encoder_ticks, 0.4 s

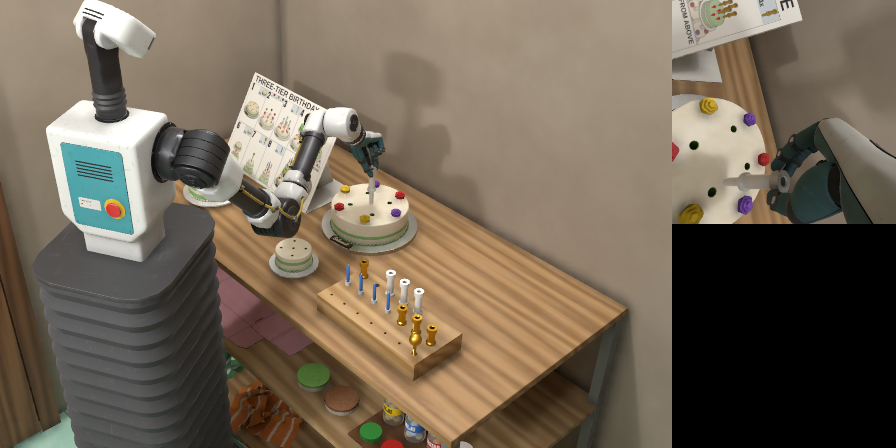R joints 33 13 84 -1 -77 -15, 595 -383 220, 3 -37 -93, 100 8 0, 18, tips 14 29 125, 24 61 126, 7 63 125, -10 41 60, -21 40 54. Torso joints 446. Base. Camera -1370 -926 1443, 78 26 -57, 31 -95 0
2422,2199,3004,2036,1170,1873,18,14,29,125,24,61,126,7,63,125,-10,41,60,-21,40,54,446,0,0,2048

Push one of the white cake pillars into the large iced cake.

2554,2164,2777,2102,1292,1717,3,15,36,123,23,57,125,6,61,124,-10,41,60,-21,40,54,446,0,0,2048
